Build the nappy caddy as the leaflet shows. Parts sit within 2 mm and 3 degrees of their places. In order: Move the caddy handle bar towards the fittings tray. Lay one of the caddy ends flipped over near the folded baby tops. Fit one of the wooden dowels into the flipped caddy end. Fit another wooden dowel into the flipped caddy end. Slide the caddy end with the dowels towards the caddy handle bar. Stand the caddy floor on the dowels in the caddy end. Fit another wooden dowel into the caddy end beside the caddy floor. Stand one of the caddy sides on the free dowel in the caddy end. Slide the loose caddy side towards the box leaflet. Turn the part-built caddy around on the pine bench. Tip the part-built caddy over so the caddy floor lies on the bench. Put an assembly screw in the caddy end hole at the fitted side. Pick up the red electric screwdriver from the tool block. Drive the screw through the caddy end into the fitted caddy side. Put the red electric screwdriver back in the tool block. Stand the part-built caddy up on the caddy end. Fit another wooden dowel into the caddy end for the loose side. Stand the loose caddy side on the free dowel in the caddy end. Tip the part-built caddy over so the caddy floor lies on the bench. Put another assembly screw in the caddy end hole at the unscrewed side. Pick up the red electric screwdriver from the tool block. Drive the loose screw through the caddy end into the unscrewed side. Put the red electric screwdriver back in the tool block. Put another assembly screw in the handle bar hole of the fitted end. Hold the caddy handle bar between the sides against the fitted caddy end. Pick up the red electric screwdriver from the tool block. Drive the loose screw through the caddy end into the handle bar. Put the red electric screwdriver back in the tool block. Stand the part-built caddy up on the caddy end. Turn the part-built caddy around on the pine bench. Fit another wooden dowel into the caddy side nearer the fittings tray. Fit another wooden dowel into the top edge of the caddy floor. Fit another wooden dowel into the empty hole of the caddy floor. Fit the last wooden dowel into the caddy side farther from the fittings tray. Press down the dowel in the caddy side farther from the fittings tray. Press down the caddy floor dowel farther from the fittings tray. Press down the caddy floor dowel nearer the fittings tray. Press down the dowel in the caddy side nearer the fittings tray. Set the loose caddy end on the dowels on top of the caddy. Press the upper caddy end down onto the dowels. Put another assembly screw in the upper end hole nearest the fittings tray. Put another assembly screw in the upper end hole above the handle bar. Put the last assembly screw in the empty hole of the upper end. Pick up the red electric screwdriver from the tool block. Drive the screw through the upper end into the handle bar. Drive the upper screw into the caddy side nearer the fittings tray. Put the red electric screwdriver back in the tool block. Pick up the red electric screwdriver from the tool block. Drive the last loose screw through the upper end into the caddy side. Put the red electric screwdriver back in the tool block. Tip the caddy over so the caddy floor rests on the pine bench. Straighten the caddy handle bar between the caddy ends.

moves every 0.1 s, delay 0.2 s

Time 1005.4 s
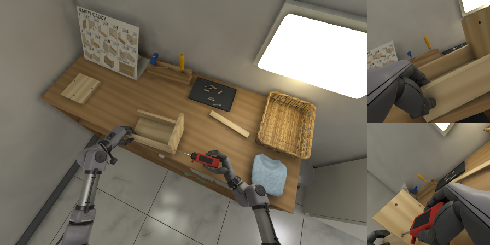C566 R524688283405507531531496595035t513517624i522567625m505569625r487571621l469562609e566648174 L432694314538590522470535411008t515464623i522440626m505441626r488441622l471447609e411650202 E500566

Rr499493499
Rm499482493r499493498
Rm499482493r499493498
Rm499482493r499493498
Ri498478492m499482493r499493498
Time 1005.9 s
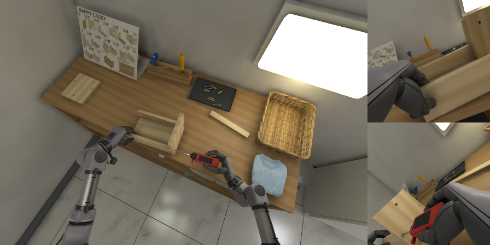C566 R524688283405507531531496595035t512517624i522566625m505569625r487571621l469562609e566648174 L432694314538590522470535411008t515464623i522440626m505441626r488441622l471447609e411650202 E500566

R496501501496500502500m499482493r499493499
R497501500501500500500m499482493r499493499 L504499500500500500500
R498501499506500498500r498493499 L504499500498500501500
R499501498509500497500r499493498 L504499500497500501500
R501500498509500497500i498477491m499482493r499493498 L503499500496499501500
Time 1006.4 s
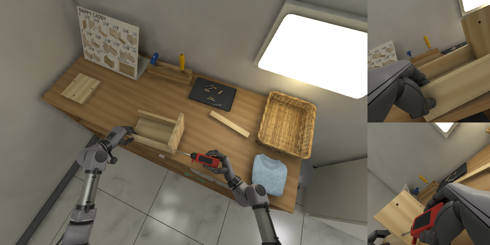C566 R524687283405507532531489594035t512517624i522566625m505569625r487572621l469562609e567648175 L433694314537591520469532411008t515464623i522440626m505441626r488441622l471447609e412650203 E500566

R503500498505500499500i498476491m499482493r499494499 L503499500496499501500
R505501498501500500500m499482493r498495499 L503499501496500501500
R509501497i498474490m499482493r499495499 L502500501496500501500
R514500496r499495499 L501500502496500502500
R519500494r499495499 L500500502496500502500
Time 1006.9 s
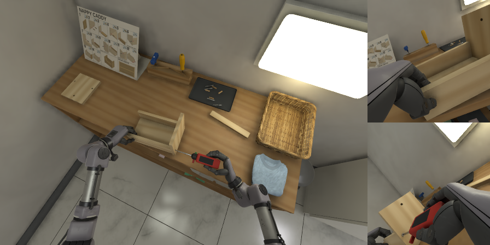C566 R525687282406507533530476592035t517518624i522568626m505569625r487569621l469562609e570649177 L433693314535593512468523408008t516465623i521442626m505442625r488442621l471447609e415650206 E500566

R523501492t503550478i498473489m500485495 L498500502496499503500t504461479m500517489
R520500493i498470488r500496500 L498500501497499502500
R512499497498499501500t491548479
R505499498
R502499499t503548479m500483493r501491498
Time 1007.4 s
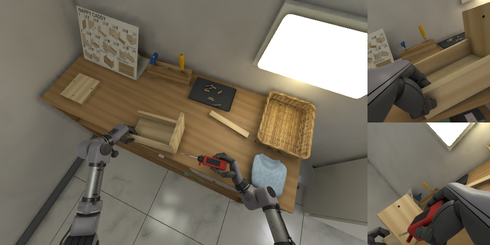C566 R533687279406507532530479593035t517519624i522570626m505569626r487569622l469562609e577646175 L434693314532594506467517407008t516466623i521442626m505443625r488443621l471447609e416651209 E500566

hold
hold
Rt507548479i498472489r501490497
hold
R499500500501500500500
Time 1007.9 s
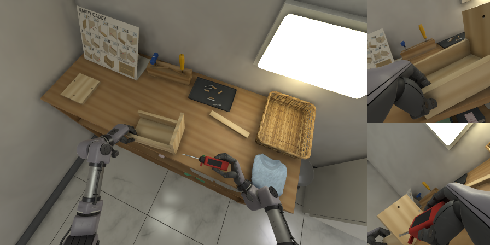C566 R534687279405507532530480593035t515519624i522569626m505569626r487570622l469562609e578646175 L434693314532595506468517407008t516466624i521442626m505443625r488443621l471447609e416651209 E500566

hold
Rt507549479
hold
hold
R501496500 Lt502476491i499518492m500509495r500505498
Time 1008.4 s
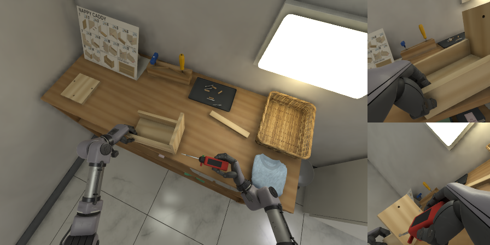C566 R534687279405507532530479593035t518519624i522569626m505569626r487568621l469562609e578646175 L433693314532595506468517407008t516466624i521442626m505443625r488443621l471447609e416651209 E500566

R503492499 Lt500498500i500502500m500501500r500501500
R505488499 Lt500501500i500499500m500499500r500499500l500499500
R505488498
R504488499 Lt500500499i500500499m500499499r500499500l500498500
R504490498 Lt500500499i500500499r500499500l500498500
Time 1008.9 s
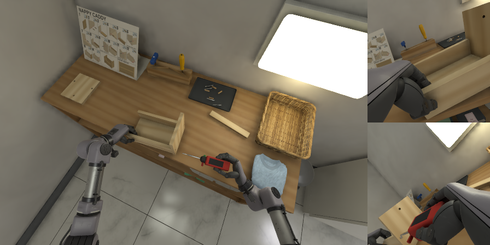C566 R535684278405507532530479593035t518519624i522569626m505568626r487568621l469562609e581644174 L433693314532595506468517407013t516468624i522440626m505441625r488441621l470446609e416651209 E500566

R503491499 Lt500504500i500496500m500496500r500495500l499495500
R503493499 Lt500507500i501491499m500492500r499491500l498490500
R502496500 Lt499510501i501488500m500489501r499489500l497486501
L500499501m500491501r499491500
Ll498491500
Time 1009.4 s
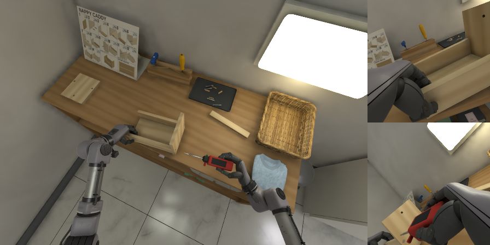C566 R537680278405507532530479593035t518519624i522569626m505568626r487568621l469562609e584642172 L433694314532595506468517407027t515475624i522432625m505433625r487433621l468436609e416651208 E500566

Li500499500m500498500
L500498500
L500490500
L500480500
L500473500
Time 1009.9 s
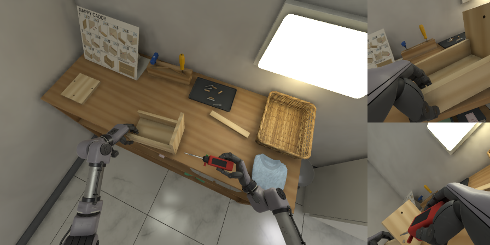C566 R537680278405507532530479593035t518519624i522569626m505568626r487568621l469562609e584642172 L433692314532595506468517407037t515479624i523428625m505428625r487428621l467427609e416651208 E500566

Rt506549479i498471489 L500470500
L500475501
L500482501
L501490500
hold
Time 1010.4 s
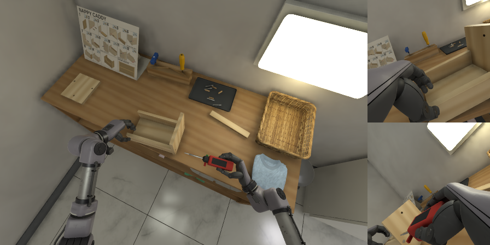C566 R537680278405507532530479593035t521518624i522569626m505568625r488566621l469562609e584642172 L433679314532595506468517407037t515479624i523428625m505428625r487428621l467427609e412650209 E500566

L500500500
R500499500
R499497501501499499500
R497488506504494496500 L500499500
R493478512508488493500t502549479m500485494 L500498500
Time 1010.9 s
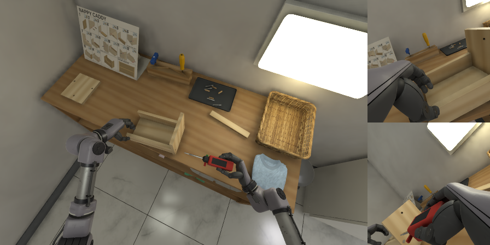C566 R537680278405507532529479593035t521518624i522569626m505567625r488566621l469562609e584642172 L433678314532595506468517407037t515479624i523428625m505428625r487428621l467427609e412650209 E500566

R491469518511483488500 L501496501
R490465520513481484500 L500496501
R493466521514482480500 L500495500
R496469523514483478500 L500495500
R500472526513488476500 L500495500
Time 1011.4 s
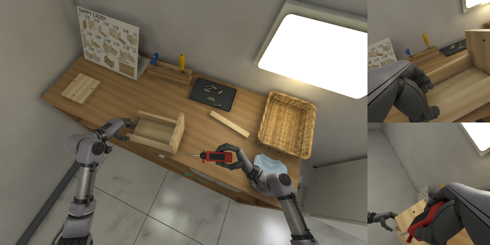C566 R533666285404526508496458591035t520518624i522569626m505568625r488566621l469562609e590643183 L433677314532595506468517407037t515479624i523428625m505428625r487428621l467427609e412649209 E500566

R503472529512492476500 L500494501
R507471532512497475500 L500494500
R511471536512500475500 L500494500
R515469538513505477500 L500495500
R517466538513508478500 L500495500
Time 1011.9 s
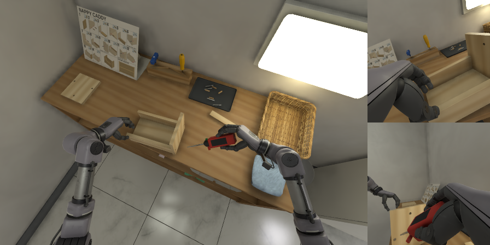C566 R536653300424565505463450579035t520518624i522569626m505568625r488566621l469562609e591644199 L433674314532595506468517407037t515479624i523428625m505428625r487428621l467427609e411649210 E500566

R519461538513511480500 L500495500
R521457538513514481500t501549479r501493498 L500495501
R522455536514516484500 L500495501
R523452534514517486500 L500496500
R524450530514519488500 L500496500
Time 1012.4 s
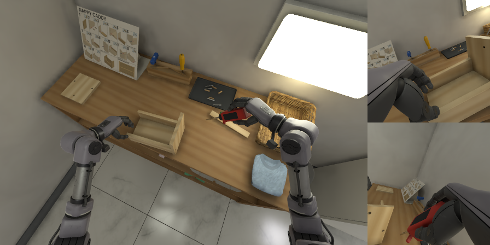C566 R548634320455582534461447575035t520518624i522569626m505568625r488566621l469562609e586645215 L433671314532595506468517407037t515479624i523428625m505428625r487428621l467427609e410649210 E500566

R525448525513520490500 L500496501
R525445521514522492500 L500496500
R525445517514522493500 L500497500
R524449512513521495500 L500497500
R521454508511520496500
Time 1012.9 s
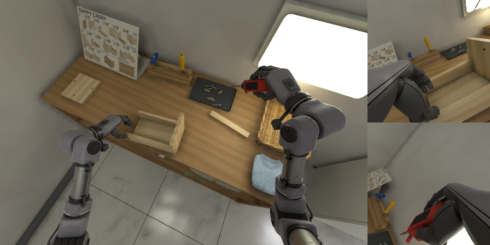C566 R562607334486576563478436573035t520518624i522569626m505568625r488566621l469562609e574645231 L433670314532595506468517407037t515479624i523428625m505428625r487428621l467427609e409648210 E500566

R516465504508516498500 L501498501
R511474501506512499500 L500498500
R506487500503506499500 L500498500
hold
hold
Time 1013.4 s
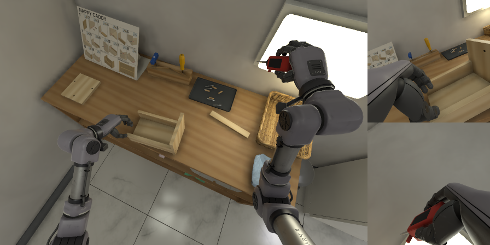C566 R571590336505568573493427568035t520518624i522569626m505568625r488566621l469562609e564643241 L433668314532595506468517407037t515479624i523428625m505428625r487428621l467427609e409648211 E500566

hold
R500499500
hold
B501499506
B504497515
B507494526
B509491537
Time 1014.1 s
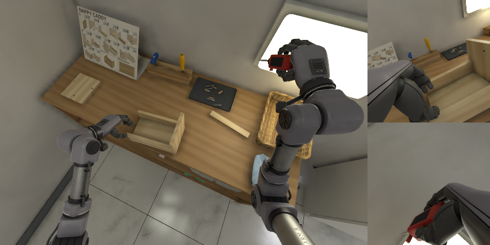C566 R571590336506568573493427568035t520518624i522569626m505568625r488566621l469562609e563643242 L433668314532595506468517407037t515479624i523428625m505428625r487428621l467427609e409648210 E500566

B511489548
B514488557
Rt501549479i498472490r501492497 B516486566
R500499501 B518485571
B520484578
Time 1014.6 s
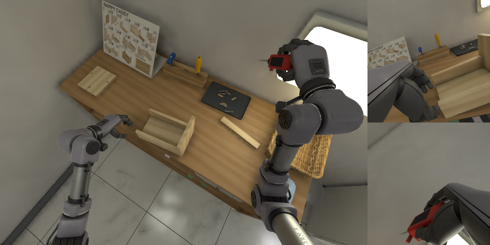C566 R571590336506568573493427568035t520518624i522569626m505568625r488566621l469562609e563643244 L433668314532595506468517407037t515479624i523428625m505428625r487428621l467427609e409648209 E500566

B520483580
B521483583
B521482586
B522482585
B521482583
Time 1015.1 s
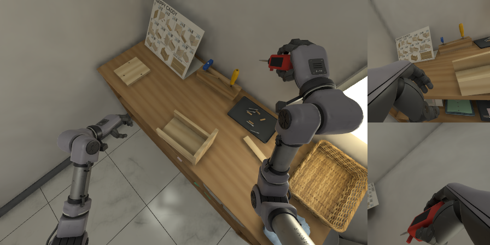C566 R571591336506568573493427568035t519518624i522569626m505568625r488566621l469562609e563643244 L433668314532595506468517407037t515479624i523428625m505428625r487428621l467427609e409648209 E500566

B520483579
B518485572
B516486566
B514488558
B512490549
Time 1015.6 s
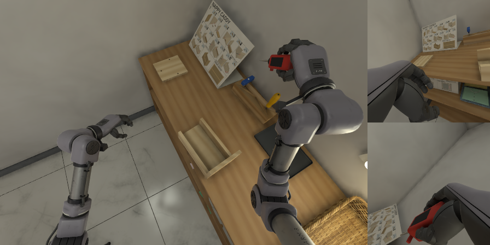C566 R571591336506568573493427568035t519518624i522569626m505568625r488566621l469562609e563643243 L433668314532595506468517407037t515479624i523428625m505428625r487428621l467427609e409648209 E500566

B510492539
B507493529
B504496519
hold
hold
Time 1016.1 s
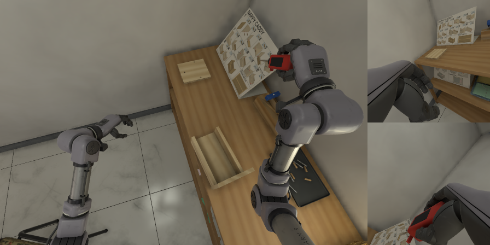C566 R571590336506568573493427568035t519518624i522569626m505568625r488566621l469562609e563643241 L433668314532595506468517407037t515479624i523428625m505428625r487428621l467427609e409648210 E500566

hold
hold
hold
hold
R510496501496507503500 L499488503503498501500
